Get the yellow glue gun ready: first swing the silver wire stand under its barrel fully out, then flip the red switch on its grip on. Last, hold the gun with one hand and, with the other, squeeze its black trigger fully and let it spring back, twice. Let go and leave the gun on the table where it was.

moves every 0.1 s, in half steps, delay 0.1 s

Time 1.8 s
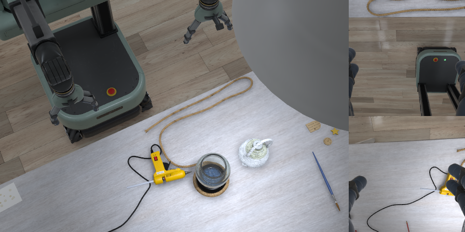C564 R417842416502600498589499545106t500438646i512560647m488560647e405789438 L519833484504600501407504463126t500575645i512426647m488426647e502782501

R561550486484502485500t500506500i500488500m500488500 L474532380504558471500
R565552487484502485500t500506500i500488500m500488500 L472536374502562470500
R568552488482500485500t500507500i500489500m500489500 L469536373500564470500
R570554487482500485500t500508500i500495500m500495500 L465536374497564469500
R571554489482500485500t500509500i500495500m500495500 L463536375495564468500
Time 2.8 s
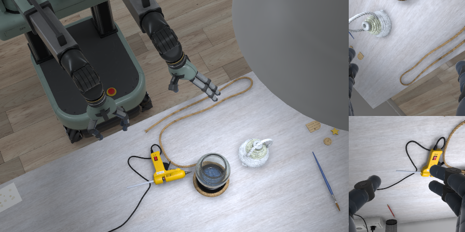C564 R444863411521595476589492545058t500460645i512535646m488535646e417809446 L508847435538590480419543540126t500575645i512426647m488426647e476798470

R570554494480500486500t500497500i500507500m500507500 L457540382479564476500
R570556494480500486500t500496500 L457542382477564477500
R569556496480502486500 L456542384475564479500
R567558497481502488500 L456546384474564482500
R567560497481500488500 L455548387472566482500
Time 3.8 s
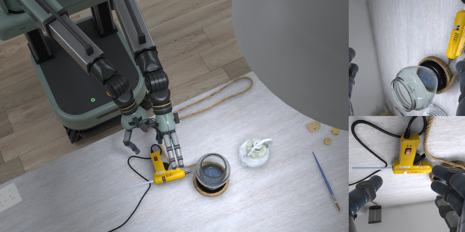C564 R470886408535581452588489547064t500459645i512540646m488540646e432835456 L490867389517566427485575564126t500575645i512426647m488426647e471826458

R517542500489500493500 L488552462482534498500
R510530503492500496500 L495538481487522500500
L499522492492514501500
hold
hold
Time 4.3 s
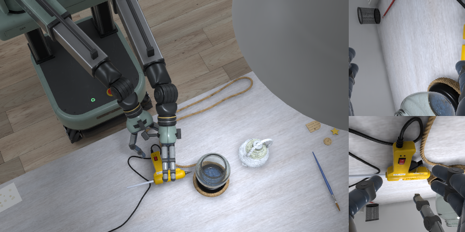C564 R474894408537576447588489547064t500459645i512540646m488540646e434845459 L488875382503558418498582558126t500575645i512426647m488426647e476839455

hold
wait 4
R497496499 L498496501
hold
hold
hold
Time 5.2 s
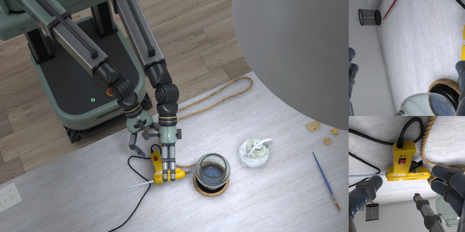C564 R473894408538576447588490547064t500459645i512540646m488540646e433845459 L488875382502557418498582557126t500575645i512426647m488426647e477840455

R500500500t500501500i500499500m500499500
R503512497t500505500i500495500m500495500 L500502500502500499500
R505528492 L502506499504500499500
R507542489500502500500t500505500i500495500m500495500 L501514497506500500500
R507550489t500505500i500495500m500495500 L501518496506500500500
R505550492t500505500i500495500m500495500 L501524496506500500500
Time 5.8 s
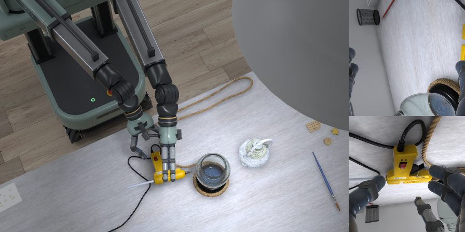C564 R474897407537576447588490547056t500463645i512536646m488536646e434848458 L488876382502558419499581558126t500575645i512426647m488426647e477840455

R504544494t500505500i500495500m500495500 L502526495506500500500
R501532497t500505500i500496500m500496500 L502528495506500500500
R499522498t500505500i500495500m500495500 L501526497506500500500
R499512498t500505500i500496500m500496500 L501522497
Rt500505500i500499500m500496500 L500518500
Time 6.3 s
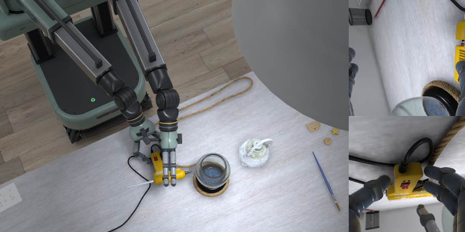C564 R475905406537576447588490546042t500471645i512530646m488529646e435855456 L488882381502562422499578562126t500575645i512426647m488426647e478843452

Rt500505500i500501500m500496500 L500514500
Rt500505500m500496500 L500510500
Rt500499500m500496500 L500506500
R501500502t500499500m500496500
Rm500496500
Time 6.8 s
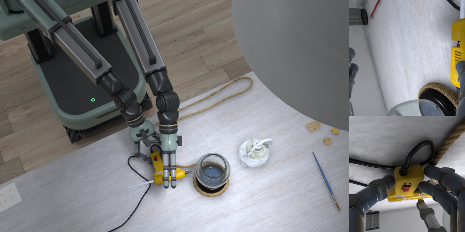C564 R475906405537576447588489546034t500476646i512530646m488524646e435855456 L488885381502563422499578563126t500575645i512426647m488426647e478845451

Rm500499500
Rt500513496i500491498m500492497
Rt500526489i500481495m500482493
Rt500534482i500473491m500474489
Rt500533483
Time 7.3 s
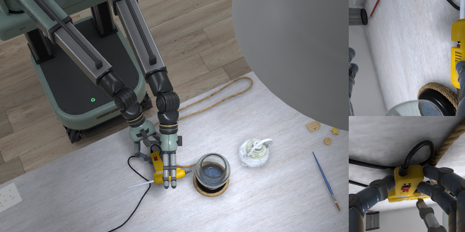C564 R475906406537576447588489546029t500478645i512527646m488521646e435856456 L488885381502563422499578563126t500575645i512426647m488426647e478845451

hold
hold
L501504504
L502512506
L502516506
L501516504
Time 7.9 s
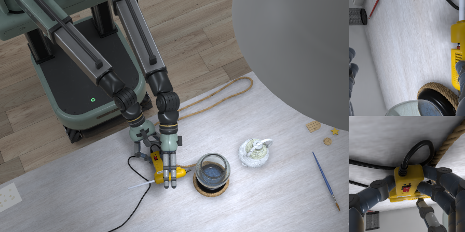C564 R475906406537576447588489546028t500479644i512526646m488521646e435856456 L489886381502563422499578563126t500575645i512426647m488426647e478846452

L499512504
L498508507
L500508511
L498508513t500503499
L500508519t500505498
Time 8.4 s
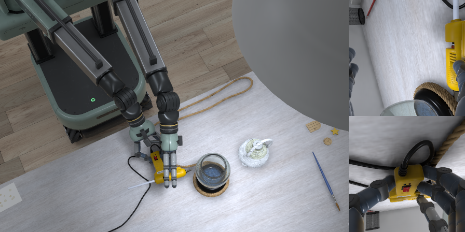C564 R475906406537576447588489546028t500479644i512526646m488521646e435856456 L489888382502563422499578563126t500572647i512426647m488426647e478847453

L502508523t500507497
L505508526t500509496
L510508526t500511496
L516508526t500512495
L521508524t500514495
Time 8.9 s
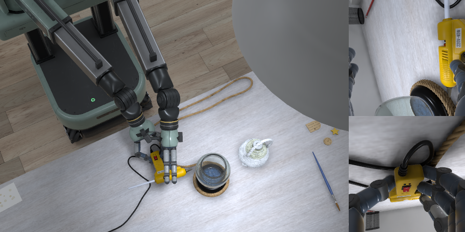C564 R475906406537576447588489546027t500479644i512525646m488521646e435856456 L489888386502563422499578563125t500568648i512426647m488426647e478848456

L525504516
L524500513t500504498
L522498507
L518498504500500500500t500499500
L513498502t500498500
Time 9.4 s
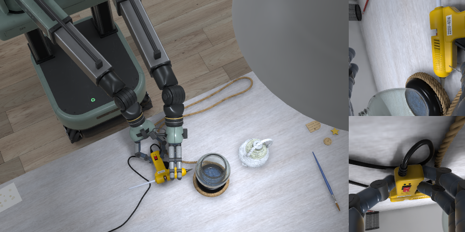C564 R475906406537576447588489546027t500479644i512525646m488521646e435856456 L493890389502563422498578563126t500581643i512426647m488426647e482849459

Lt500497501
Lt500496501
L502496499t500496502
Lt500496502
Lt500496502
L502494499500500500500t500495502
L499490498505492502500t500495503
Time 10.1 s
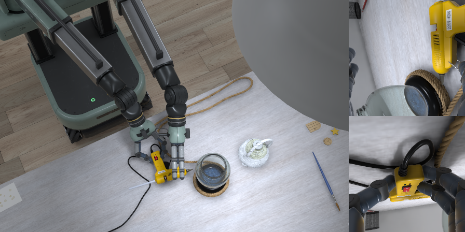C564 R475906406537576447588489546027t500479644i512525646m488521646e435856456 L495890389502563422498578563126t500578644i512426647m488426647e483849459

L494482496509486507500t500494503
L482472496514480510500
L469466496516478514500
L454470502516476514500t500501499
L445484507516476515500t500502499
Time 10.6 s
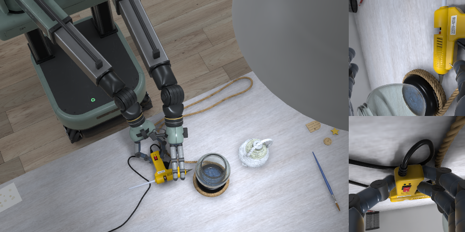C564 R475906406537576447588489546027t500479644i512525646m488521646e435856456 L493887389505568427488573567126t500572647i512426647m488426647e480844457

L440500511516474515500t500503499
L445512512516476514500
L458520509512482510500
L476522504
L490522502
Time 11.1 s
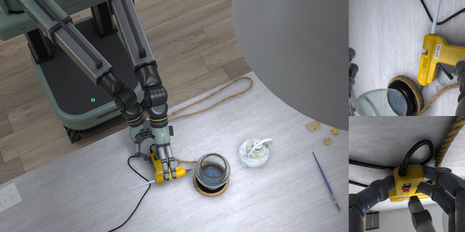C564 R475906406537576447588489546027t500479644i512525646m488521646e435856456 L483887391509576435470564571126t500575646i512426647m488426647e469840454

L497518499
L501516496
L502518489
L504518482
L506518476
